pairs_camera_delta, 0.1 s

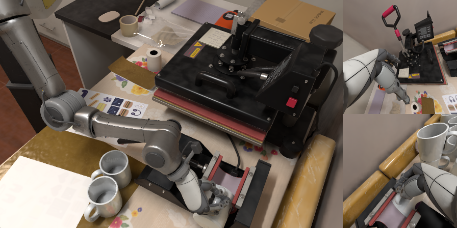R 142 231 760, 76 22 61, 3 93 -37, 0, tips 19 52 131, 27 58 135, 7 57 135, -11 42 126. L -50 -469 794, -1 65 76, -100 -5 3, 104, tips 9 10 133, 25 -112 135, 6 -113 135, -11 -113 131. Camera 886, 0 -65 -76

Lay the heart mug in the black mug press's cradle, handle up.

R: position x=+5 y=-9 z=+7 rotation rx=-0.4 ry=+0.3 rz=+0.0 thumb thumb_x=+2 thumb_y=+23 thumb_z=-13 index index_x=-5 index_y=-18 index_z=-8 middle middle_x=-1 middle_y=-10 middle_z=-5 ring ring_x=+0 ring_y=+6 ring_z=+3 | L: position x=+0 y=+0 z=+0 rotation rx=-0.1 ry=+0.0 rz=-0.1
